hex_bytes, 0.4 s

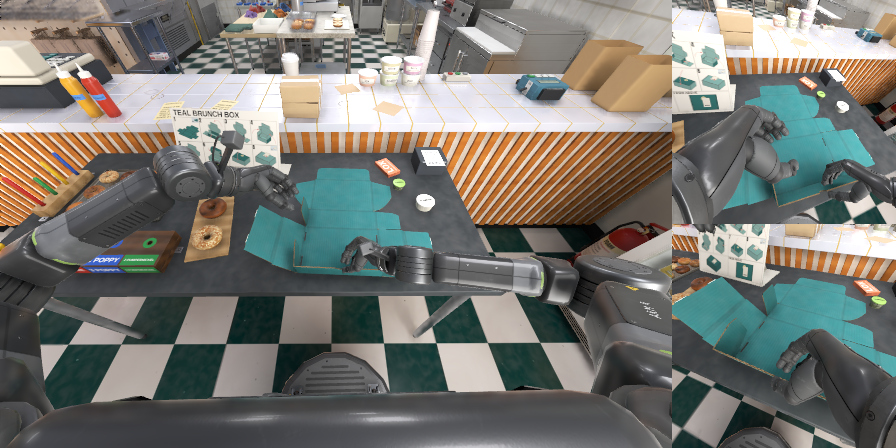R 28 558 303, -56 83 -8, -6 6 100, 14, tips 18 29 123, 20 58 125, 6 57 123, -12 54 121, -28 59 110. L -108 383 383, 68 72 -9, 0 -13 -99, 42, tips 15 -18 124, 21 -75 125, 4 -77 125, -12 -77 122, -27 -79 109. Base. Head -1 51. Camera 655, 0 78 62, 100 0 0

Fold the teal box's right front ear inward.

74D5BC66D751637B044A57F170380A80C91F8027EC92B80B7FF9428017FA9117F77299E3C2F7FA7528A18CA8077F37FA8008017F9800800800800800800800800800800800800800800
